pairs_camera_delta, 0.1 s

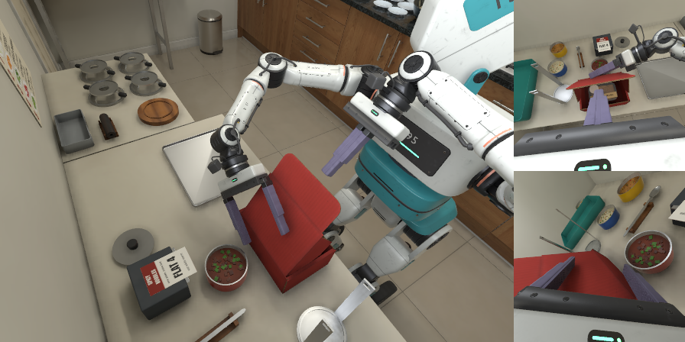R 17 158 729, 38 92 -7, -72 34 61, 117. L 163 -2 660, -58 73 37, -49 -67 55, 0. Base. Camera 778, 6 -66 -75

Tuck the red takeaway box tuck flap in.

R: position x=+0 y=+0 z=+0 rotation rx=+0.0 ry=-0.2 rz=-0.2 | L: position x=-6 y=+1 z=-2 rotation rx=+0.1 ry=-0.5 rz=-0.5 grip=+1 | base forward=+0 left=+0 turn_left=+0.0
